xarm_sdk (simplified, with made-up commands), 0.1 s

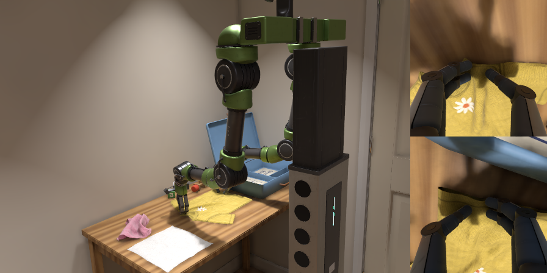R 536 -171 18, 0 0 -100, -93 -37 0, 22, tips 0 -20 144, 12 19 145, -12 19 146. L 533 125 18, 0 0 -100, 91 -42 0, 22, tips 0 20 145, 12 -19 146, -12 -20 146. Base. Camera -714 1196 782, 68 -69 -24, -72 -69 -5
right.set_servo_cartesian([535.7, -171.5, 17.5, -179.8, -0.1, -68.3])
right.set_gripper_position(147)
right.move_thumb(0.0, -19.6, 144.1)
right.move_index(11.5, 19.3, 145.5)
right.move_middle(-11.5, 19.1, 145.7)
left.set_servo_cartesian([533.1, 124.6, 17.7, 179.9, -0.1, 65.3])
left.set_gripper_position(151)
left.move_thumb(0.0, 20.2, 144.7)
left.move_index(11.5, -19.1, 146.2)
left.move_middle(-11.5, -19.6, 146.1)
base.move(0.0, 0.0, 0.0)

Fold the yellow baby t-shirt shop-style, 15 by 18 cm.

right.set_servo_cartesian([535.4, -171.5, 15.8, -179.8, -0.1, -68.3])
right.set_gripper_position(0)
right.move_thumb(0.0, 10.4, 128.1)
right.move_index(11.5, -5.7, 135.5)
right.move_middle(-11.5, -5.9, 135.7)
left.set_servo_cartesian([532.5, 124.7, 14.9, 180.1, -0.1, 65.3])
left.set_gripper_position(0)
left.move_thumb(0.0, -6.8, 130.7)
left.move_index(11.5, 2.9, 137.2)
left.move_middle(-11.5, 2.4, 137.1)
